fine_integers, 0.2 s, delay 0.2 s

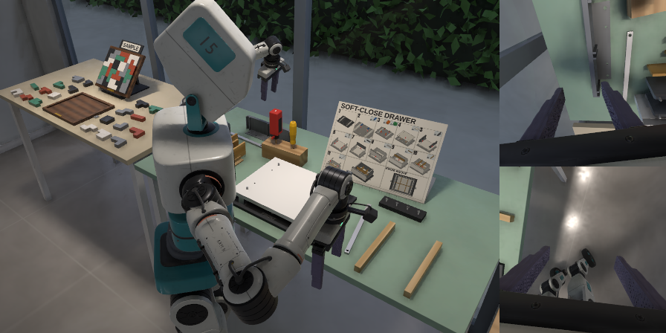R 330 -360 213, 0 0 -100, -67 -75 0, 110. L 408 691 209, -1 32 -95, -76 -62 -20, 63. Base. Camera 39 -1077 1027, 12 82 -56, 98 -17 -4
33041,-36012,21346,-29317,11169,34,11036,40766,69085,20902,-25866,11764,2128,6275,0,0,0

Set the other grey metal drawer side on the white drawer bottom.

33037,-36023,21333,-29321,11170,36,11036,40856,69042,11459,-25834,11742,2070,6275,-2,-2,1
